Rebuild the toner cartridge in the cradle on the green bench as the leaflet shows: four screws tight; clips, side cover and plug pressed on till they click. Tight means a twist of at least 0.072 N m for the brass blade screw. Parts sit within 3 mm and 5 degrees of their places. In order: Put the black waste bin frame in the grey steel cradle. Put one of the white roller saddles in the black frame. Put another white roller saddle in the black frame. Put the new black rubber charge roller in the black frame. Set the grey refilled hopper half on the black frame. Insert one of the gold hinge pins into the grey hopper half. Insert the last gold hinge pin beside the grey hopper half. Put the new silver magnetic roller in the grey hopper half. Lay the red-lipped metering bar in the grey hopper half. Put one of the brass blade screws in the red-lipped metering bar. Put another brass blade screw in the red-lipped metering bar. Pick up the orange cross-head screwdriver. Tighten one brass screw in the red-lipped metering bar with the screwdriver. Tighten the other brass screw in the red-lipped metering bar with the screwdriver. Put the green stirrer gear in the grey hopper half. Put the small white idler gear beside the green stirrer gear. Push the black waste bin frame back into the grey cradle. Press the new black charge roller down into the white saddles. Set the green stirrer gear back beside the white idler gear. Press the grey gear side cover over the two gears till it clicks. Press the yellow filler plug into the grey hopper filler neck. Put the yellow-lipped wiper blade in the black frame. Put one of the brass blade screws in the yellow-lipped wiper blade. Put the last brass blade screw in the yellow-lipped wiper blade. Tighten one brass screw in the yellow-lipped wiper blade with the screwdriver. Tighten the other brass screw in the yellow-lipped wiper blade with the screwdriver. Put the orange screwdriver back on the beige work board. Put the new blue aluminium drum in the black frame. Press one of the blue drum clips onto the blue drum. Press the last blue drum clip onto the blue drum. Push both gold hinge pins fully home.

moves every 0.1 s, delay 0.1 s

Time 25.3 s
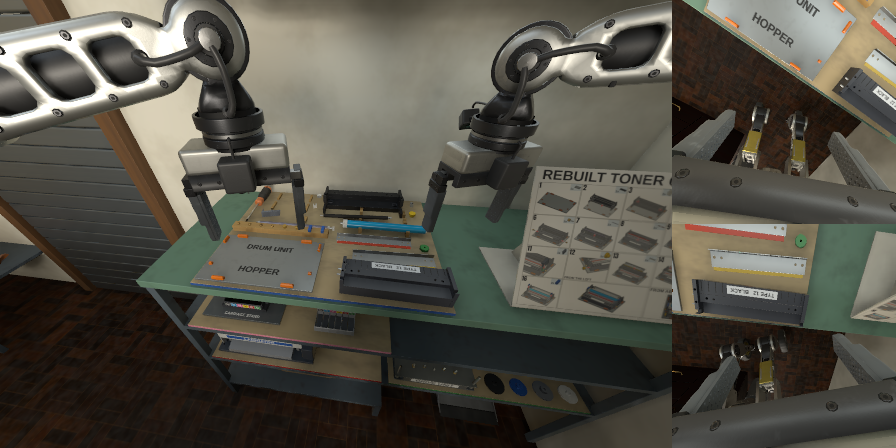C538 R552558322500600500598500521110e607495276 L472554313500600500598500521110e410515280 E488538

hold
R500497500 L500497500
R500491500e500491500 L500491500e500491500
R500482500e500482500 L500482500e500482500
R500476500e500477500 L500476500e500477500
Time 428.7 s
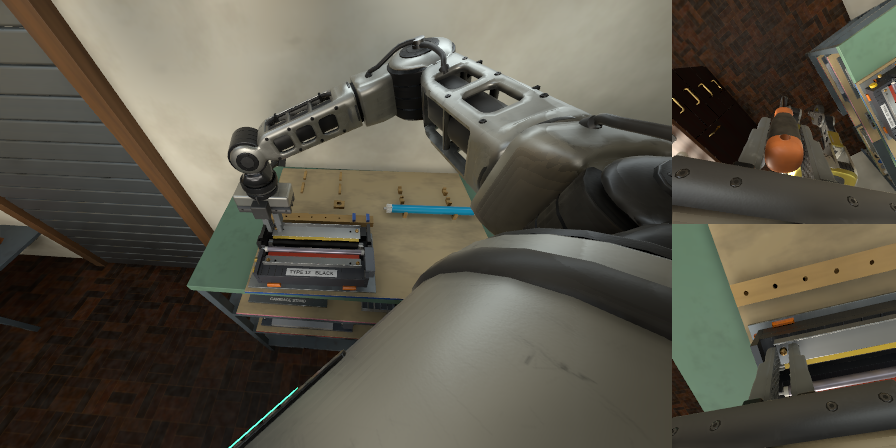C552 R463611333500600500600500496013e531531339 L406536250500600500579500561033e384508187 E462551

R500483500
R500473500
R500469500e504482500
R500472500
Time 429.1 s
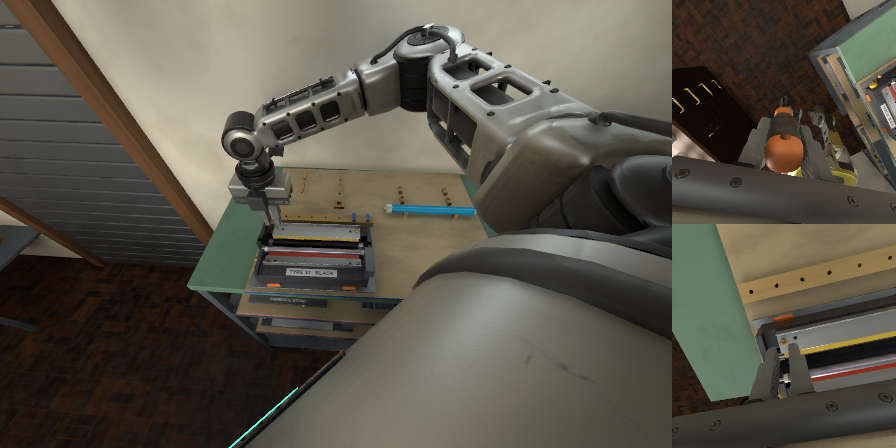C552 R463600333500600500600500496013e532526339 L406536250500600500579500561033e384508187 E462551

R500481500
R501490500
hold
hold
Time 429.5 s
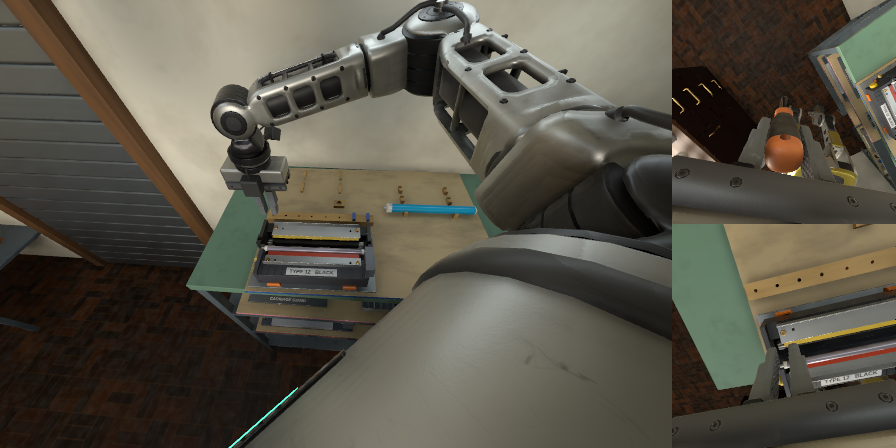C552 R463595333500600500600500496013e533523339 L406536250500600500579500561033e384508187 E462551

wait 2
B500500499
B500500491
B500500477
B500500461
L501499502 B500500448
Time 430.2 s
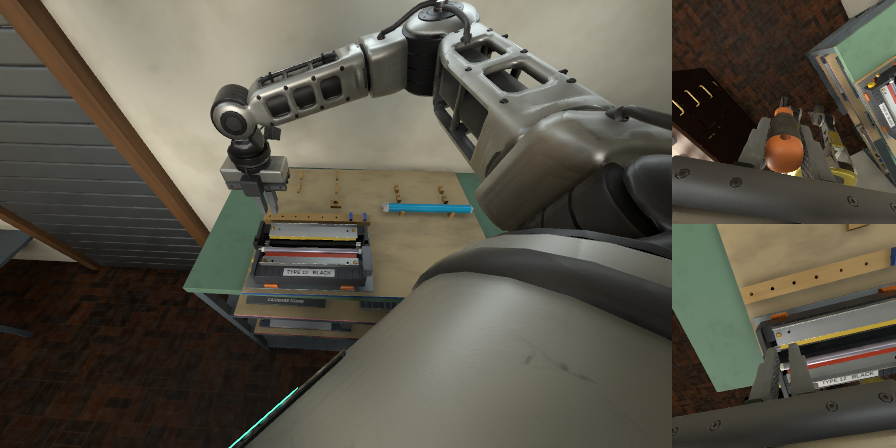C552 R463595333500600500600500496013e536523338 L406536250500600500579500561033e384508189 E462551

R501500501 B500500438
B500500431
R501500500 B500500428
B500500431
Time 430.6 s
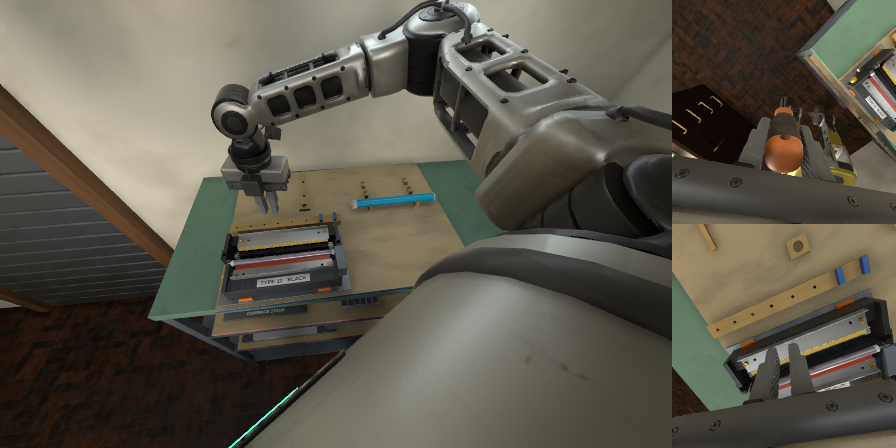C552 R464595333500600500600500496013e537523338 L406536250500600499579500561033e383508190 E462551

B500500437
B500500447
B500500460
L500500499 B500500476
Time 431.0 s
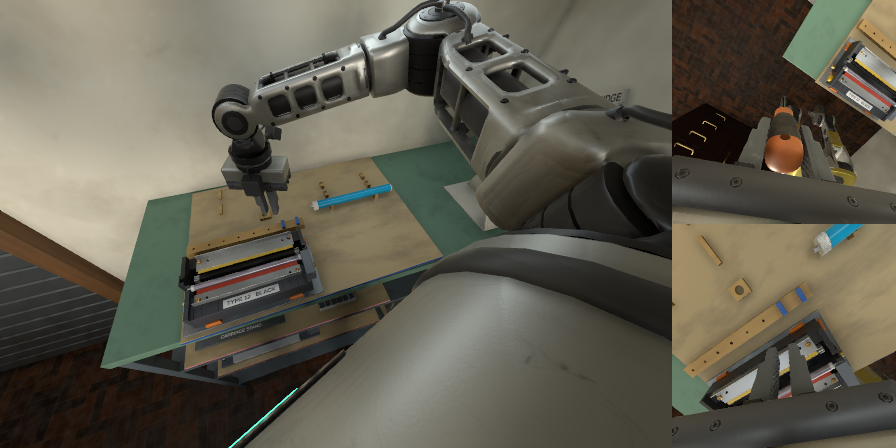C552 R464595333500600500600500496013e535523338 L406536250500600499579500561033e384507188 E462551

R499500499
R498500499 L499500498
L499500499
hold
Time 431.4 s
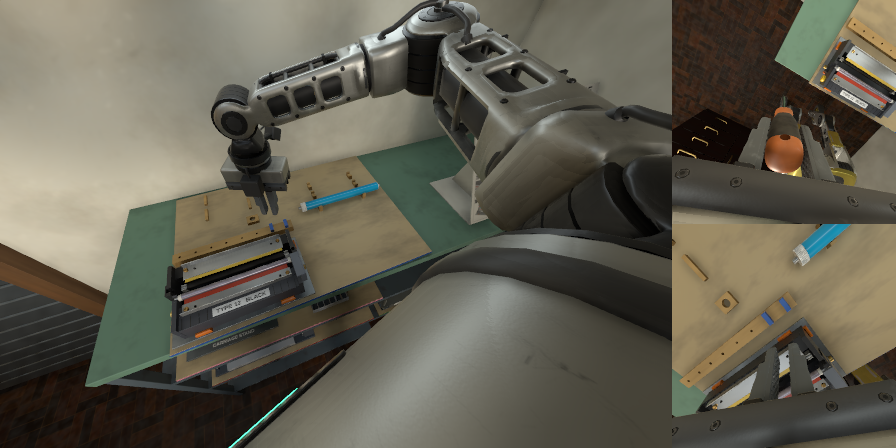C552 R463595333500600500600500496013e533523339 L406536250500600500579500561033e384508187 E462551

hold
R509499499500502500500 L501501503500494500500
R519498498500504500500 L501503505500486500500
R533498497500506500500 L503505510500477500500
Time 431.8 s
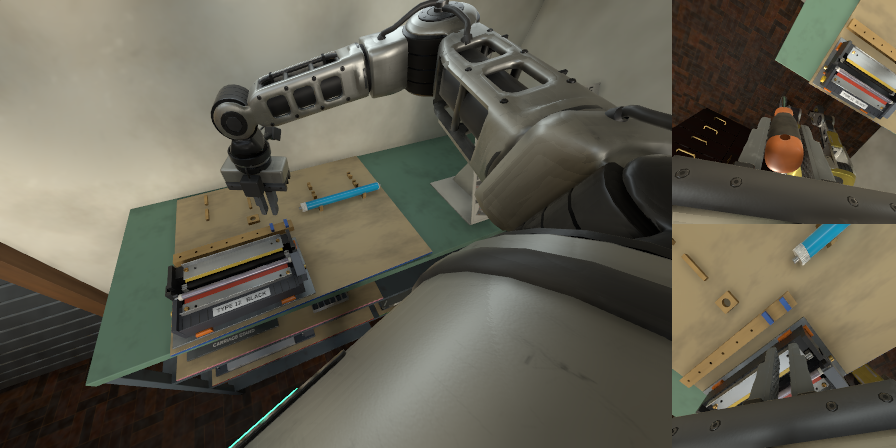C552 R466595332500600500600500494013e537523339 L406536251500600500575500566033e384507188 E462551

R545498496500508500500 L504508514500469500500
R553497495500510500500 L505510519500459500500
R557496494500510500500 L506512521500451500500e502491516
R558496494500510500500 L507513523500446500500e503489517
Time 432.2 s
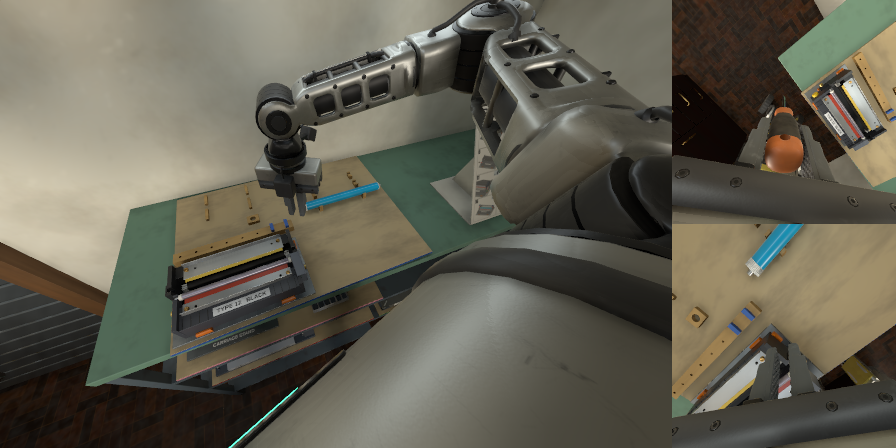C552 R485593331500600500598501482013e559522338 L408540257500600499532500595033e384505193 E462551

R558496494499511499500 L507513524500444501500e503490519
R553496495499510499500 L506513525500444501500e503492521
R547497496500509499500 L506513525500444500500e504492521
R535498497500507500500 L506514524500443500500e505492521
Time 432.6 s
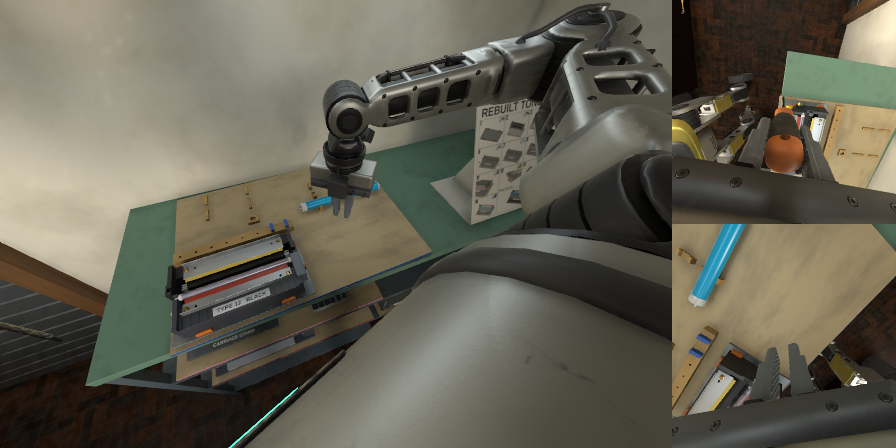C552 R509592328499600500595501467013e582525328 L410546268500600499453501588033e386501202 E462551

R523499498500504500500 L506514524500443501500e506492521
R511499499 L506513524500444501500e507492522
L506513525500444500500e507493522
L506514525500443500500e508493523
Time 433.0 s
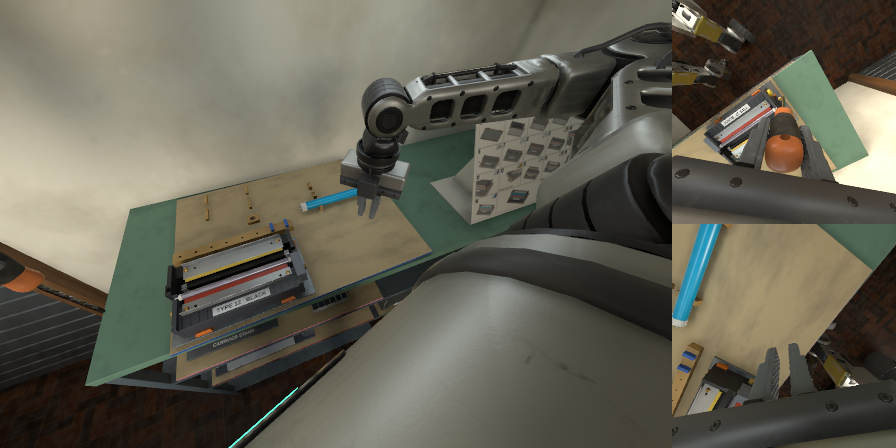C552 R517591328499600501593501462013e589526324 L413552278500600499403501524033e389498212 E462551

L507514524500443501500e510493523
L507513524500444501500e511493523
L506513524500444501500e512494523
R500500500 L506513524500443500500e513495524
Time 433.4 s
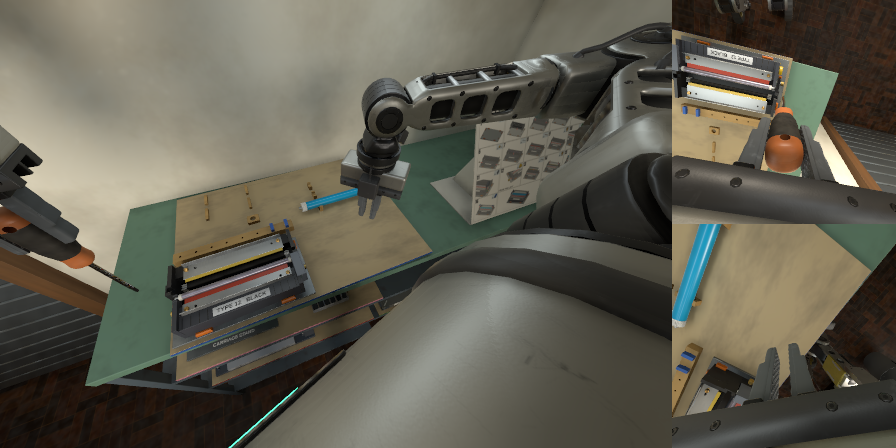C552 R517591328499600500593501462013e589526324 L416558289501600499417500445033e393495222 E462551

L507513524500443500500
L506513524500445501500
L506513522499449501500
L505510519500456500500
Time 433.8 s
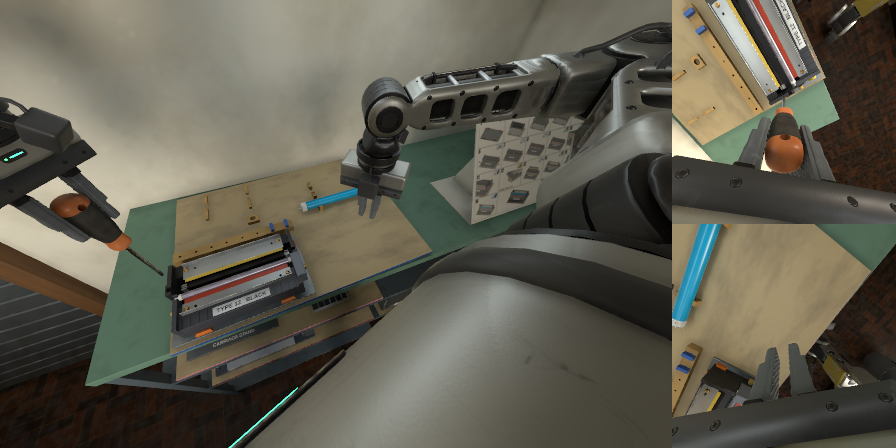C552 R517591328499600500593501463013e589526324 L418564299501600499484499401033e399494233 E462551

L504509515500465500500
L502511510500477500500
L502513505500487500500
L501509502
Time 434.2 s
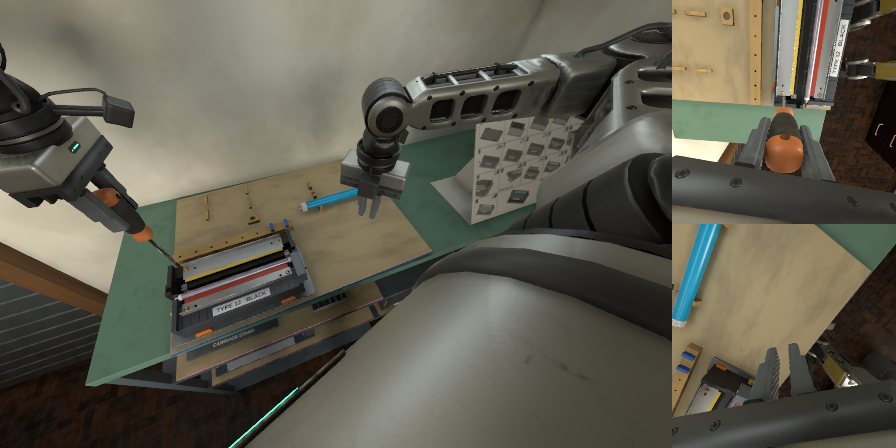C552 R517591328499600500593501463013e589526324 L420568305501600499529499404033e402495238 E462551

hold
hold
hold
L499503499500499500500
L499506499501499500500
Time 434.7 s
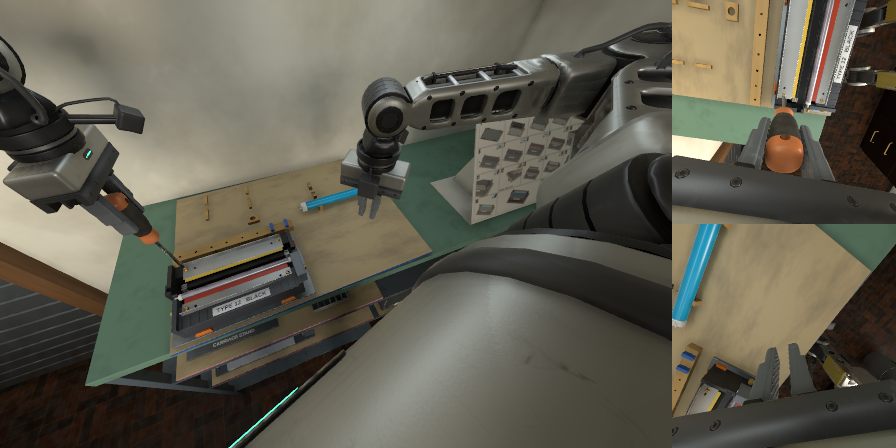C552 R517591328499600500593501463013e589526324 L420570305501600499531499405033e402496238 E462551

L500508499
L500506499500504500500
L500504500500523500500
L500503500500545500500
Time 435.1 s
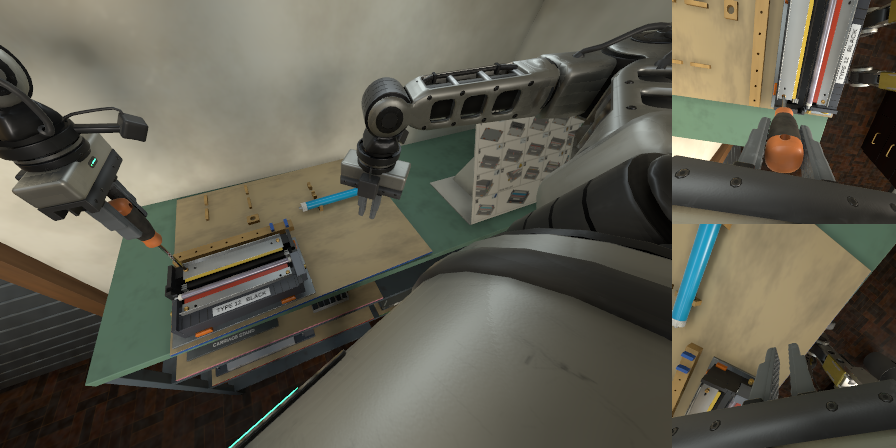C552 R517591328499600500593501462013e589526324 L420572305501600500526500403033e401497238 E462551

L500503500500556500500e495509501
L500503499500557500500
L500503499500557500500
L500503499500558500500
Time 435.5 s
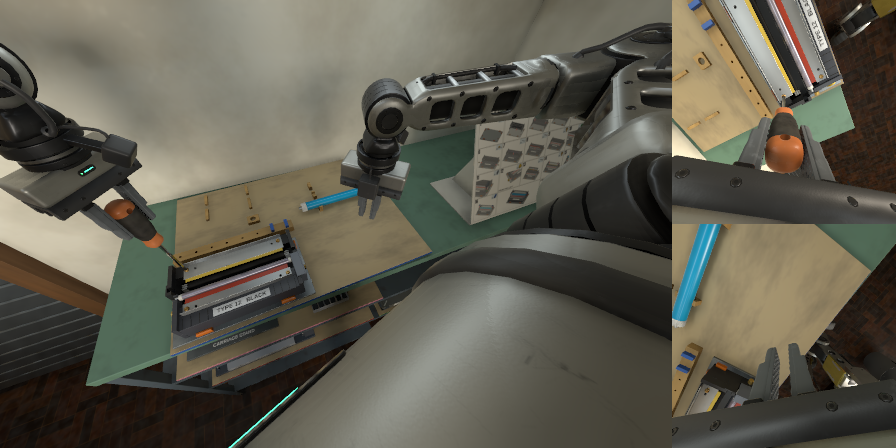C552 R517591328499600500593501462013e589526324 L420573305500600499450500414033e399501238 E462551

L499503500499558500500
L499503500499558500500
L499503499500558500500e496508499
L499503499500558500500
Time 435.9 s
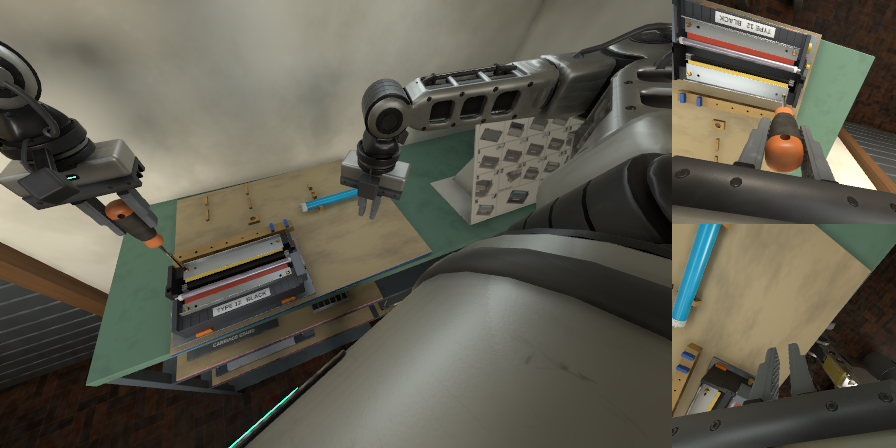C552 R517591328499600500593501462013e589526324 L420573305499600498402499481033e397505238 E462551

L499503499499558500500
L499503500499558500500
L499503499499558500500
L499503499500558500500e496507498
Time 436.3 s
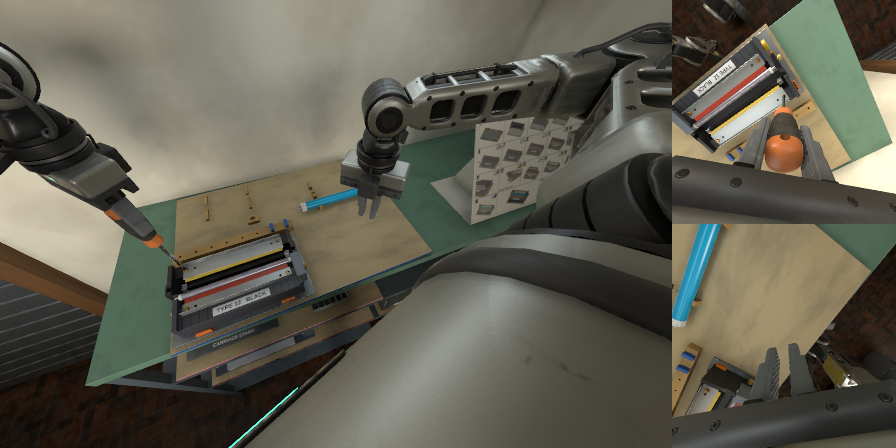C552 R517591328499600500593501463013e589526324 L420573304498600499420499561033e396508238 E462551

L499503499500558500500
L499503500499558500500
L499503500499558500500
L499503500499558500500e498505499
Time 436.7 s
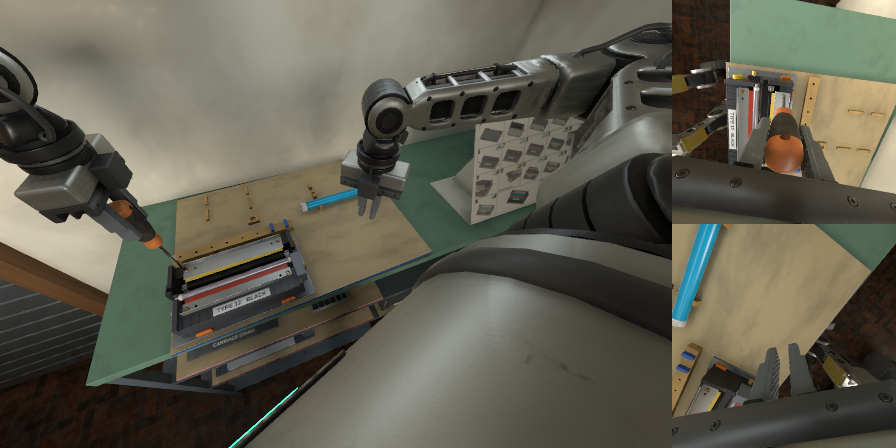C552 R517591328499600500593501462013e589526324 L420573304498600501493499600033e394511237 E462551

L499503500499558500500
L499503500499558500500
L499503500499558500500
L499503500500554500500
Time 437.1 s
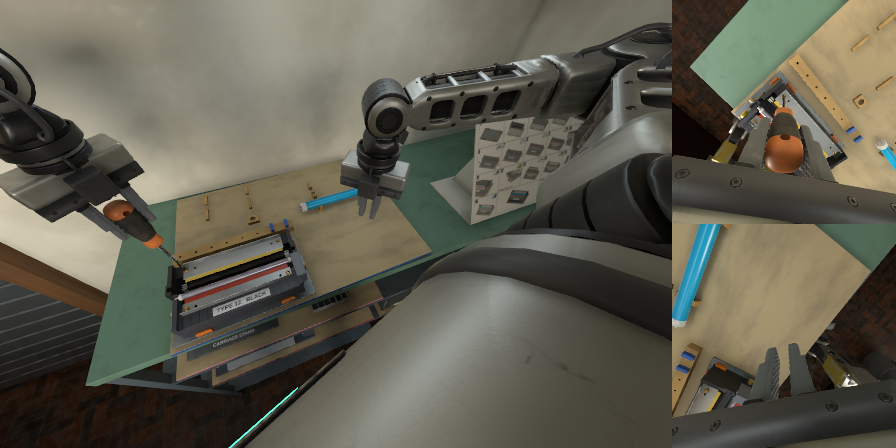C552 R517591328499600500593501462013e589526324 L420573304499600501570500572033e393514237 E462551

L499503500500535500500
hold
hold
hold
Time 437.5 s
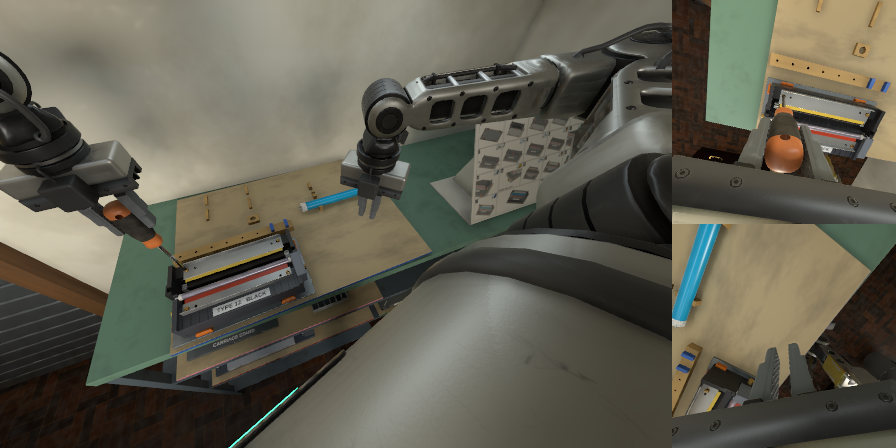C552 R517591328499600500593501462013e589526324 L420573305500600502593500538033e393515237 E462551

L499498500500494500500
L499494500500485500500e502492500
L500494500500469500500
L501497499500454501500
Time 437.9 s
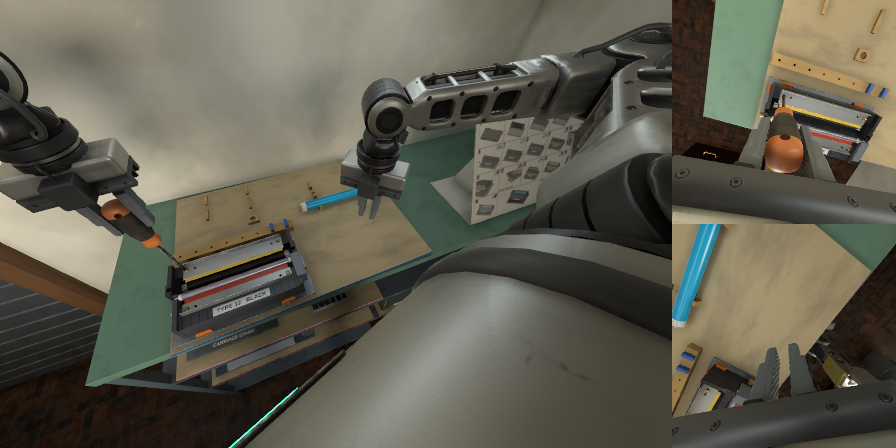C552 R517591328500600500593501462013e589526324 L419571304500600502585500552033e394513236 E462551

L500499499500446500500
L500500500500444500500
L500500500500444500500e503492501
L500499500500444500500
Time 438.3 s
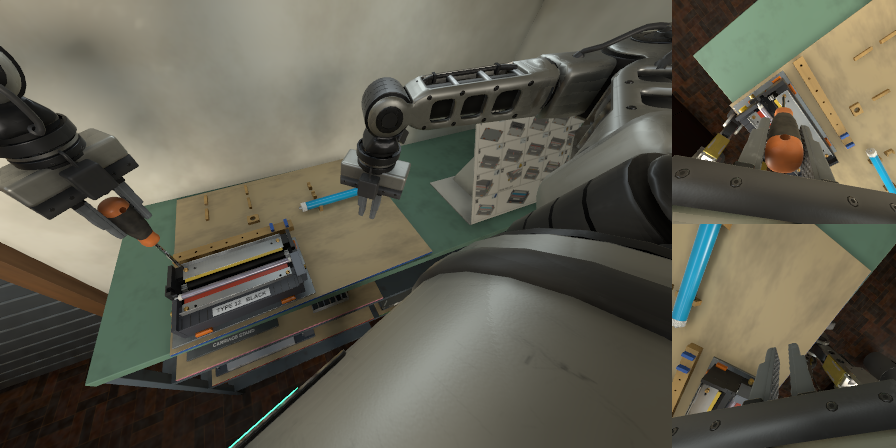C552 R517591328499600500593501463013e589526324 L420571304498600500523500597033e395510237 E462551

L500499499501444500500
L501500500501445500500
L501500500500445500500
L501500500500444500500e504491501
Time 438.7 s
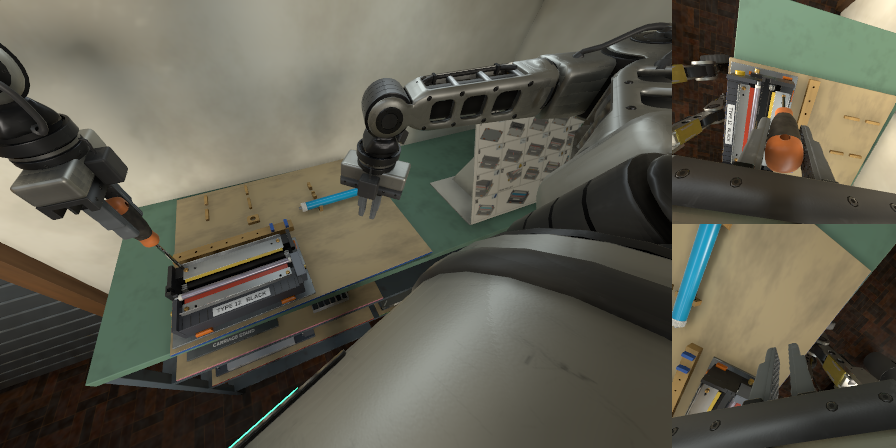C552 R517591328499600500593501462013e589526324 L420571304498600500445499583033e396508237 E462551

L501500500500444500500
L500499500500444500500
L500500500500444500500
L500500500500444500500e504490500
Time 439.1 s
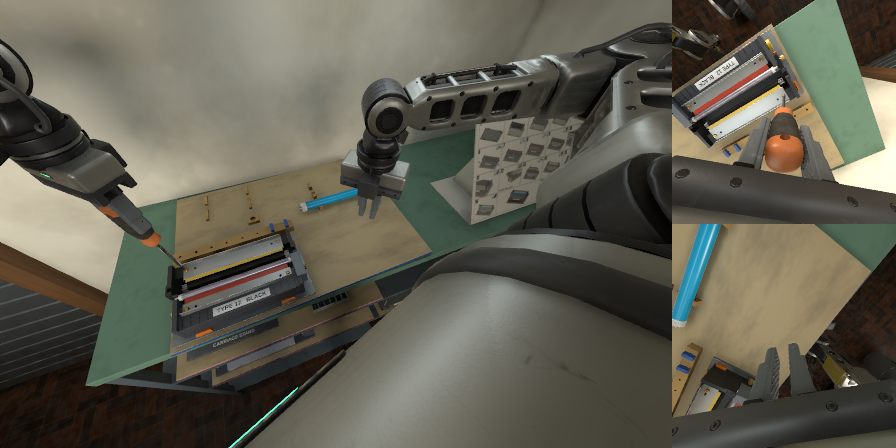C552 R517591328499600500593501462013e589526324 L420571304499600498401500516033e397505238 E462551

L500500500500444500500
L501499501500444500500
L501499501500444501500
L500500501500444501500
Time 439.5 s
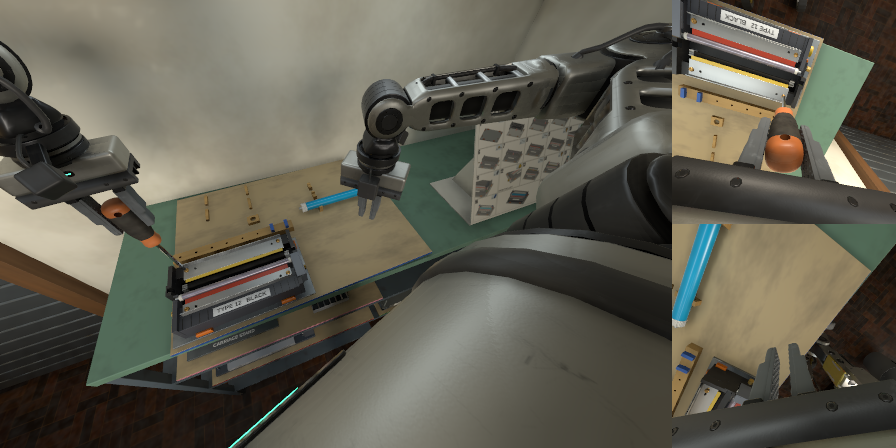C552 R517591328499600500593501463013e589526324 L420571304501600498422500438033e399501238 E462551

L500500500500444500500
L500500500501445500500e506488499
L499500500500445500500
L500500500500448500500
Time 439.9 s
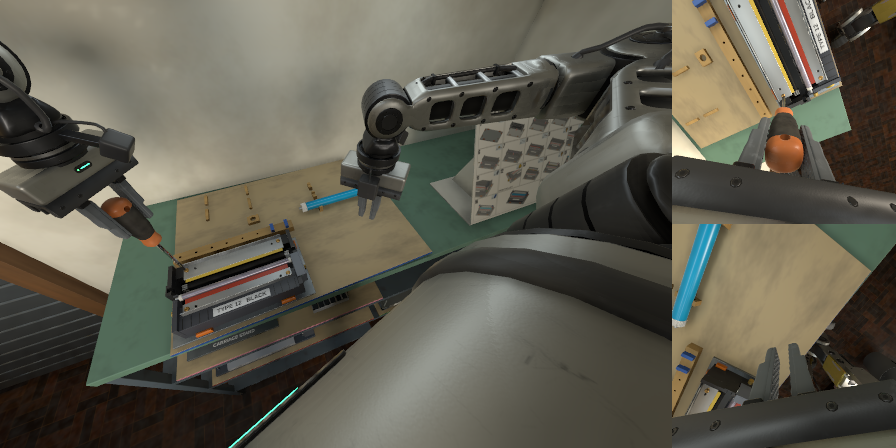C552 R517591328500600500593501463013e589526324 L420571304501600500492500400033e401497238 E462551

L500504500500467500500
L500508500500492500500
L500506500500523500500
L500503500500547500500
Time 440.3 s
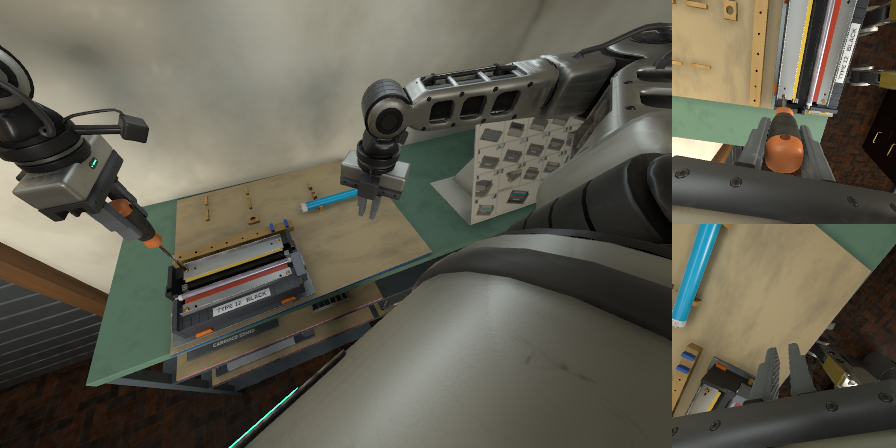C552 R517591328499600500593501463013e589526324 L420573305501600500525500403033e401497238 E462551

L500503500500559500500
L500503499499561500500
L500503499500561500500e495510500
L499503499500562499500
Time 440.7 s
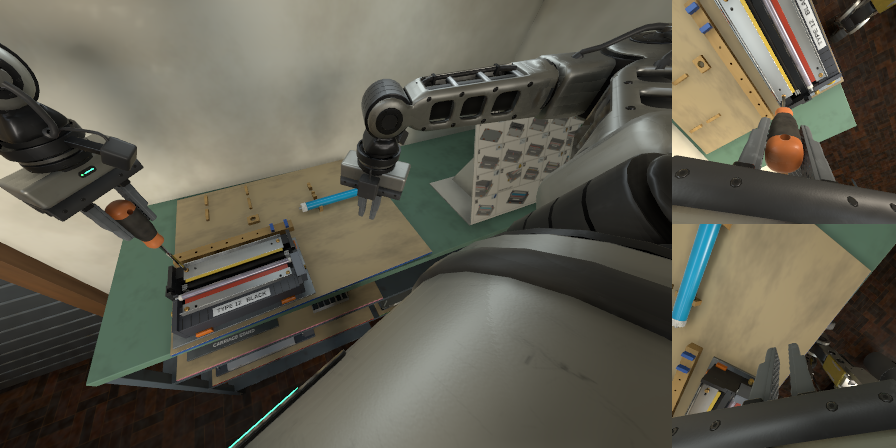C552 R517591328499600500593501463013e589526324 L420573305500600499445499416033e399501238 E462551

L499503499499562500500
L500503499499562500500
L499503499499562500500
L499503499499562499500e496508499
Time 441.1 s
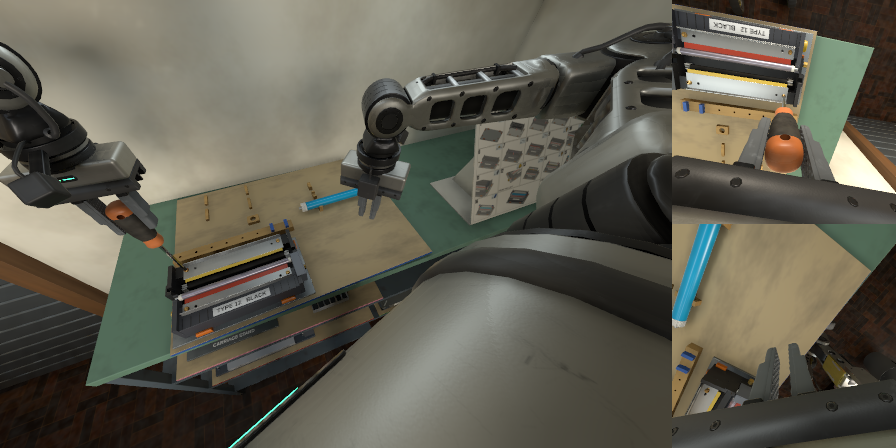C552 R517591328499600500593501462013e589526324 L420573304499600499400499491033e397505238 E462551

L499503499499561499500
L499503499500561500500
L499503499500562500500
L499503499499562500500
